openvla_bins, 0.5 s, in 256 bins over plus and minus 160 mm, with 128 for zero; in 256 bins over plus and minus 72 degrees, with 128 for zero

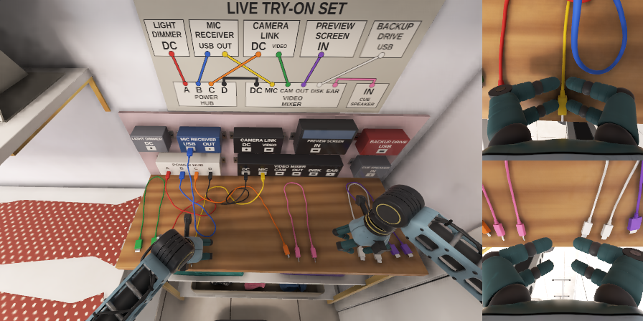R 315 239 581, 0 67 74, 100 1 -1, 24, tips 19 -20 109, 19 21 109, -19 20 109, -19 -21 109. L -146 277 649, 0 38 92, 100 -1 1, 7, tips 19 12 109, 19 -11 109, -19 -12 109, -19 12 109. Base. Head 0 49. Camera 671, 0 -66 -75

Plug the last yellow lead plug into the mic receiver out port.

128 128 128 128 128 128 56 128 128 128 128 128 128 128 128 128 128 128 128 128 132 129 106 128 128 37 128 132 128 128 124 128 128 122 128 128 134 128 128 128 128 128 128
